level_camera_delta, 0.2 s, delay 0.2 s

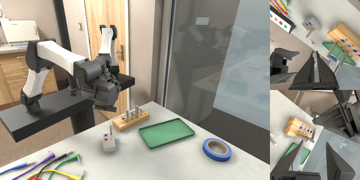R -129 353 626, 38 62 68, 18 -78 61, 57. L -146 399 690, 41 54 -73, 39 62 68, 7. Camera 1323, 0 43 90, 100 0 0

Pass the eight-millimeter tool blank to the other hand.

R504506506502501501501 L507493491495499491495
